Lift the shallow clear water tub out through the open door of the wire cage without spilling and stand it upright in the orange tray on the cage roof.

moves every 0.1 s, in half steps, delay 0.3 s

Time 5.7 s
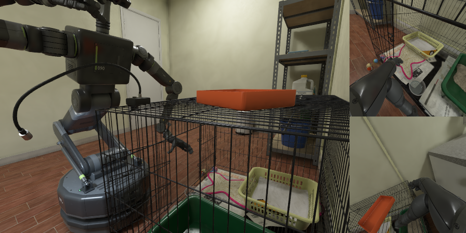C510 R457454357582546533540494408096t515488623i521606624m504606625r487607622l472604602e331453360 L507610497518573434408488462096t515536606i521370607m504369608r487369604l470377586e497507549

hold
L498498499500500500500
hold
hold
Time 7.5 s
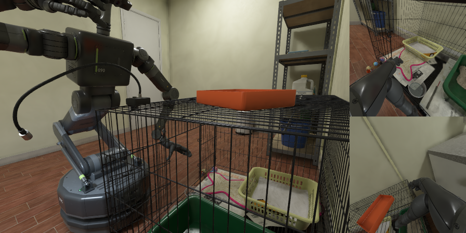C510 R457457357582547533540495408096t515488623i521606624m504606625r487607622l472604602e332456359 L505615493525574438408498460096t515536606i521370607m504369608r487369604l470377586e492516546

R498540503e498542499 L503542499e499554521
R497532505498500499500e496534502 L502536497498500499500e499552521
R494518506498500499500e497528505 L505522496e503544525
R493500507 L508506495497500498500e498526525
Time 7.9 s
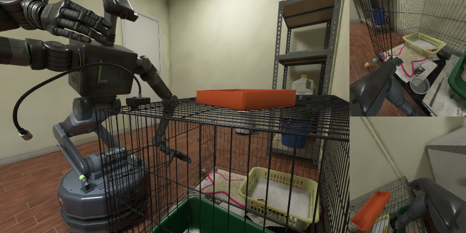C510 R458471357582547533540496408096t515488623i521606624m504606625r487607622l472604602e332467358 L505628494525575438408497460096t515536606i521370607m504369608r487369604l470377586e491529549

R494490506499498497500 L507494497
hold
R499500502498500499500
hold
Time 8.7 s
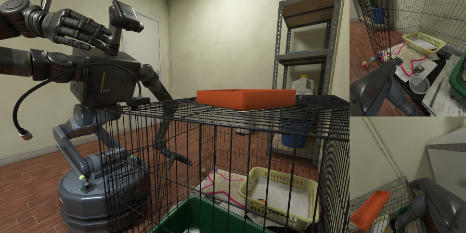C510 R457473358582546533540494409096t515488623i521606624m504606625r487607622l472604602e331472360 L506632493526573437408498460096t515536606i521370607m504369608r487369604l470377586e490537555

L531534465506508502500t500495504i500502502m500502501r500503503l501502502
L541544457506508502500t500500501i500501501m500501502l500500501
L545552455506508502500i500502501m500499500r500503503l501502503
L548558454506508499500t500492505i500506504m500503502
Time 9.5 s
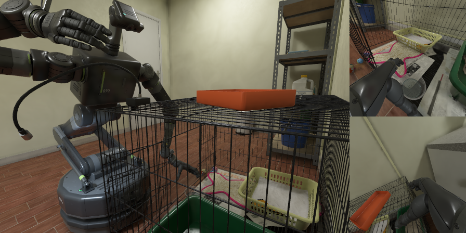C510 R457474358582546533540494409096t515488623i521606624m504606625r487607622l472604602e331472359 L518646481520577439405500468096t515529612i521376611m504373610r487375610l471380589e491544543

L516544489t500498501i500504502m500504503r500503502l500502503
L510536495t500497502i500502502l500502502
L505532496t500497502i500504502r500503502l500503503
L503526499t500487506i500509504m500504501r500502502
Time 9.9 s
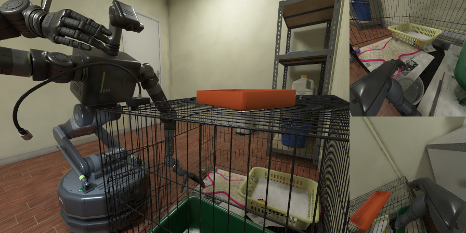C510 R457474358582546533540494409096t515488623i521606624m504606625r487607622l472604602e331472359 L524658475520577440405500469096t515528614i521380615m504379616r488379612l472382592e488552529

L500520500t500498501i500501501m500502502
L502510501t500496501i500502501m500501501
R499498502 Lt500490503i500506502m500503501r500505503l500504503
L500500500t500504499i500498499m500500501r499501500l501500500
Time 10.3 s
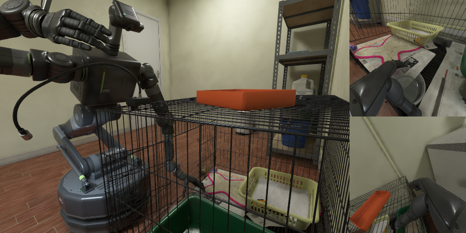C510 R457474358582546533540494409096t515488623i521606624m504606625r487607622l472604602e331472359 L525664474520578440405500469096t515519618i521387619m504382617r488382615l472385595e483556519

Lm500499500l500499499
Lt500508497
Lr498500500
Lt500496502i500503502m500504503r499503503l500504503
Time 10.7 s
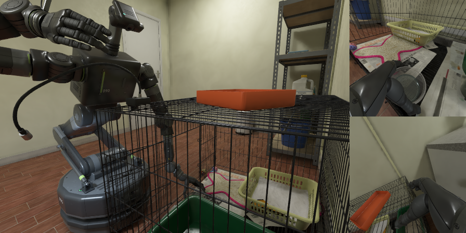C510 R457474357582546533540494409096t515488623i521606624m504606625r487607622l472604602e331472360 L526665474521578440405501468096t515518619i521386619m504383619r489382615l472387596e481557516

L502496501t500495503i500504503m500505503r499504503
L503494502i500505503m500505503r499506504l500504503
Li500505503m500505503r499507504l500505504
Li500505503m500505503r499507504l500505504
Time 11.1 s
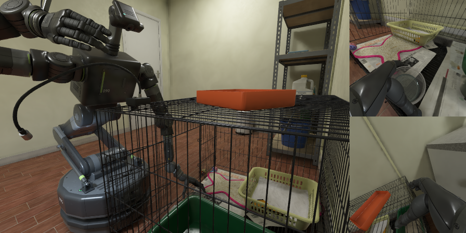C510 R457474357582546533540494409096t515488623i521606624m504606625r487607622l472604602e331472360 L526665474521578441405501468096t515521618i521385619m504384620r488382615l472388597e481557516

Lt500495503i500505503m500505503r499507504
Li500506503m500505502r499508503l500505503
Lt500498501i500501501m500505501r499509502l500504503
Lt500499500m500505500r499509502
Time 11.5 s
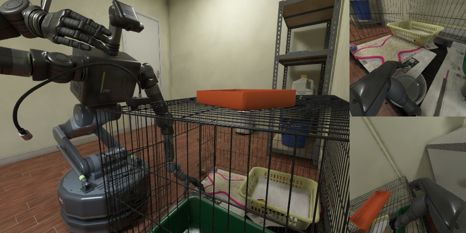C510 R457474357582546533540494409096t515488623i521606624m504606625r487607622l472604602e331472359 L526664474521578441405501468096t515518620i521391622m504391624r488386619l472394601e482556517

Lm500505500r499506502
Lm500505500r498503501l500504502
Lm500505500r498503501l500505502
Lm500505500r498504501l500505502
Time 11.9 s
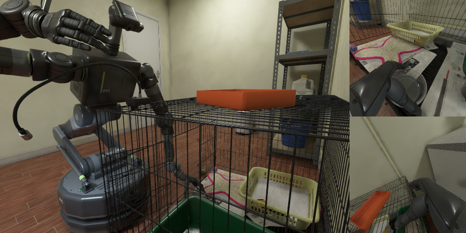C510 R457474357582546533540494409096t515488623i521606624m504606625r487607622l472604602e331472359 L527664475521578441405502468096t515519620i521391623m504397625r489392620l472400605e482556517

Lm500505500l500505502
Lt499495501i500503501m500501500r498506501l499495498
Lt499490503i500506502r498511501
Lt500485504i500508503m500502500r498511501
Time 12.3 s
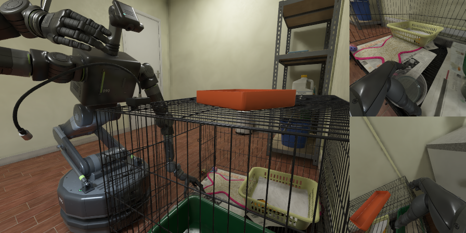C510 R457474357582546533540494409096t515488623i521606624m504606625r487607622l472604602e331472359 L527664474521578441405502468096t516518620i521392623m504402625r489392620l473407608e482556517

Lt500484504i499509503m500504500l500498499
Lt500486503m500505500
Lt499489503i499510503
Lt499491502i499509503m500506500
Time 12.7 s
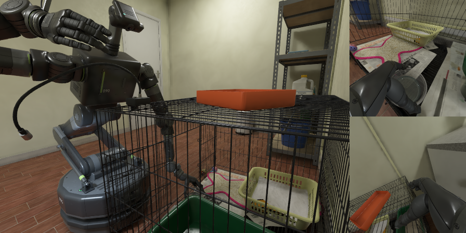C510 R457474357582546533540494409096t515488623i521606624m504606625r487607622l472604602e331472359 L526664474521578441405501468096t516513622i522394624m504403625r487402621l472403606e482556517

hold
hold
L500496500
L500492500t499492502i499510503
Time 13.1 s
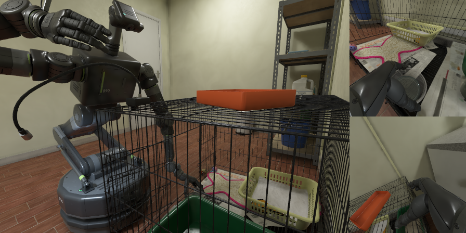C510 R457474357582546533540494409096t515488623i521606624m504606625r487607622l472604602e331472359 L526664474520578440405501468096t516512623i522394624m504404625r487403621l472405607e482556517

L502486501
L502478501
L502474501
L500472500
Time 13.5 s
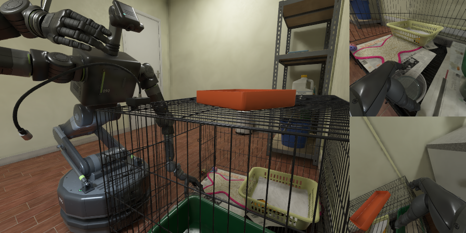C510 R457474357582546533540494409096t515488623i521606624m504606625r487607622l472604602e331472359 L526664474520578440405500468096t516511623i521394624m504404625r487403621l472405607e483556518

L499472502
L499470502
L499470502
L498470499
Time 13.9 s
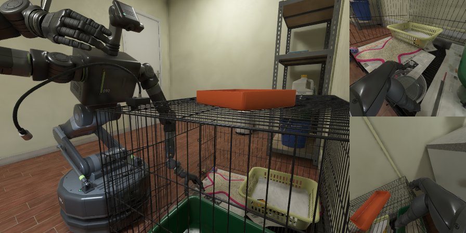C510 R457474358582546533540494409096t515488623i521606624m504606625r487607622l472604602e331472360 L526659474520578440405500468096t515512623i521395624m504404625r487403621l472404607e486553524

L500472500
L503474499
L510478499
L517484496
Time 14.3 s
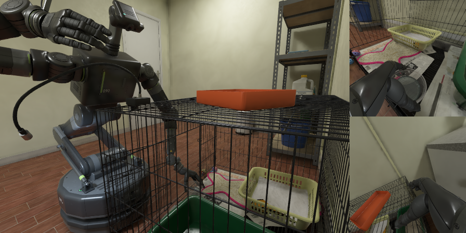C510 R457474358582546533540494409096t515488623i521606624m504606625r487607622l472604602e331472360 L526653474520578440405500468096t515512623i521395624m504404625r487403621l472404607e490550531

L521492492
L524500492
L526504493
L526504493
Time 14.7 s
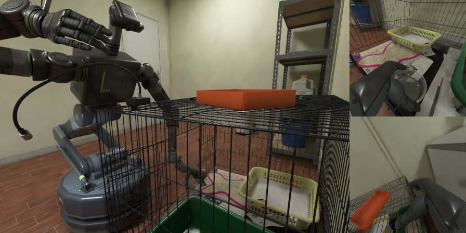C510 R457474358582546533540494409096t515488623i521606624m504606625r487607622l472604602e331472360 L528650474520578440405500469096t515512623i521395624m504404625r487403621l472404607e492548533

L526504493
L523504491t500492502m500504501
L523502491
L523500491500502500500
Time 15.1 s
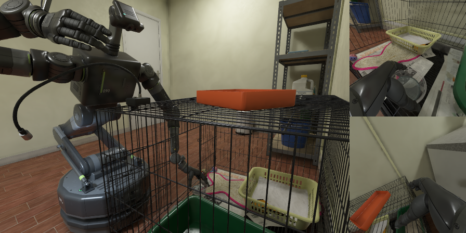C510 R457474357582546533540494409096t515488623i521606624m504606625r487607622l472604602e331472360 L533651472520578440405500469096t515512623i521395624m504404625r487403621l472404607e493548531

L524496489500504500500
L522492488500506500500
L522486488500508500500
L517482492500512500500
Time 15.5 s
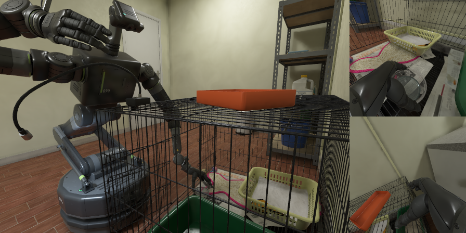C510 R457474358582546533540494409096t515488623i521606624m504606625r487607622l472604602e331472360 L538652470520578440405500469096t515512623i521395624m504404626r487403621l472404607e494548528

L513476494500516500500
L508472498500518500500
L501468503500520500500
L494466510500522500500
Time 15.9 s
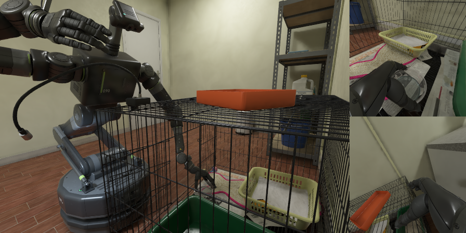C510 R457474358582546533540494409096t515488623i521606624m504606625r487607622l472604602e331472360 L542649468515578439403500476096t515512623i521395624m504404626r487403621l472404607e497547527

L488464516500522500500
L483464520500522500500
L478460524499524502500
L473458528497526501500
